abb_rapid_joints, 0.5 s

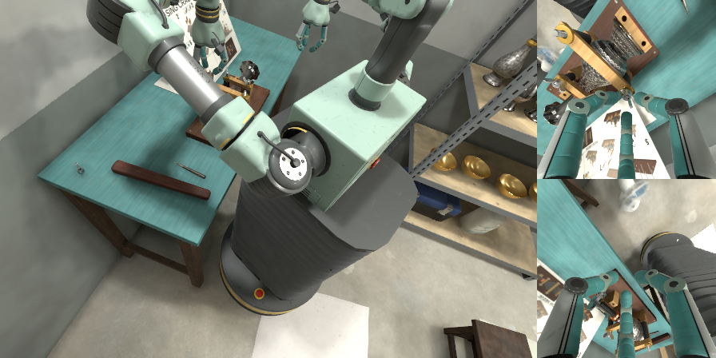R joints 110 66 -88 119 -120 131 48, 386 -338 1030, 0 0 -100, -76 65 0, 28, tips 0 -22 147, 19 11 147, -19 11 147. L joints 117 15 -106 93 -94 96 143, 482 30 1013, 0 0 -100, -18 98 0, 27, tips 0 21 147, 19 -11 147, -19 -11 146. Torso joints 306. Base. Camera -83 478 1522, 27 -50 -83, -71 -68 18
T_ROB_R: MoveAbsJ [110.3,66.2,-87.5,119.0,-120.4,131.1,47.7], vmax, fine, tool0;
T_ROB_R: g_MoveTo 27.7;
T_ROB_R: Set_thumb [0.0,-21.7,146.8];
T_ROB_R: Set_index [19.0,11.0,146.6];
T_ROB_R: Set_middle [-19.2,10.5,146.8];
T_ROB_L: MoveAbsJ [116.6,15.4,-106.4,93.3,-94.1,96.5,143.4], vmax, fine, tool0;
T_ROB_L: g_MoveTo 27.2;
T_ROB_L: Set_thumb [0.0,21.4,146.6];
T_ROB_L: Set_index [18.8,-10.8,146.8];
T_ROB_L: Set_middle [-18.8,-10.7,146.3];
Set_torso [305.8];
Set_base [0.0,0.0,0.0];

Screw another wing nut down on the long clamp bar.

T_ROB_R: Set_thumb [0.0,-21.4,146.1];
T_ROB_R: Set_index [18.2,10.3,146.4];
T_ROB_R: Set_middle [-18.8,11.0,146.8];
T_ROB_L: MoveAbsJ [114.7,15.4,-107.1,94.3,-95.2,94.6,140.8], vmax, fine, tool0;
T_ROB_L: g_MoveTo 27.3;
T_ROB_L: Set_thumb [0.0,20.8,145.9];
T_ROB_L: Set_index [18.8,-10.3,146.1];
T_ROB_L: Set_middle [-18.5,-10.1,146.1];
Set_base [-0.1,0.0,0.0];
